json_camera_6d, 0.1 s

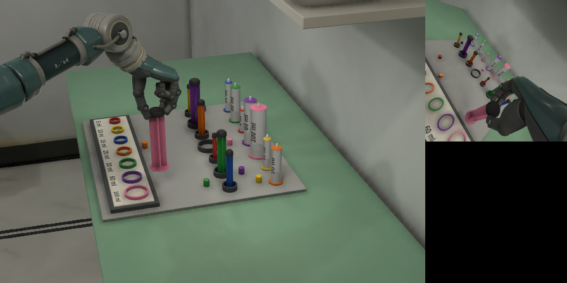R -116 -65 1458, 3 89 46, 77 -31 55, 27, tips 15 25 124, 24 67 125, 6 67 125, -10 43 56, -22 41 51. Camera 805, -2 -89 -46
{"arm": {"position": [-0.116, -0.065, 1.458], "rotation": [-0.633, -0.338, 0.696, 0.773, -0.312, 0.552], "gripper": 0.027, "thumb": [0.015, 0.025, 0.124], "index": [0.024, 0.067, 0.125], "middle": [0.006, 0.067, 0.125], "ring": [-0.010, 0.043, 0.056], "little": [-0.022, 0.041, 0.051]}}

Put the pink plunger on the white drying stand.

{"arm": {"position": [-0.132, -0.040, 1.438], "rotation": [-0.634, -0.341, 0.695, 0.773, -0.308, 0.554], "gripper": 0.013, "thumb": [0.016, 0.038, 0.121], "index": [0.023, 0.060, 0.123], "middle": [0.006, 0.060, 0.123], "ring": [-0.010, 0.043, 0.056], "little": [-0.021, 0.041, 0.052]}}
